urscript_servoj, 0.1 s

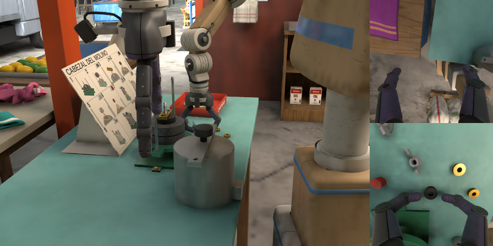R joints 73 50 -120 86 -45 -9 -42, 328 -398 10, 0 0 -100, -98 19 0, 38, tips 0 -27 130, 0 27 130. L joints 121 44 -114 101 -84 21 -126, 392 338 329, 0 0 -100, 0 -100 0, 126, tips 0 75 146, 0 -74 147. Torso joints 602. Base. Camera 327 846 522, 4 -93 -36, -100 -3 -3
servoj([1.2663, 0.8644, -2.1018, 1.5092, -0.7935, -0.1548, -0.7376]) # right
rq_move(179) # right
set_thumb([0.000, -0.027, 0.130]) # right
set_index([0.000, 0.027, 0.130]) # right
servoj([2.1103, 0.7630, -1.9921, 1.7632, -1.4607, 0.3624, -2.2014]) # left
rq_move(0) # left
set_thumb([0.000, 0.075, 0.146]) # left
set_index([0.000, -0.074, 0.147]) # left
set_torso([0.602])
set_base([0.000, 0.000, 0.0000])

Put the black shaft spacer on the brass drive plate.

servoj([1.2341, 0.8433, -2.1027, 1.4681, -0.7635, -0.1525, -0.7500]) # right
set_base([0.000, 0.000, 0.0003])
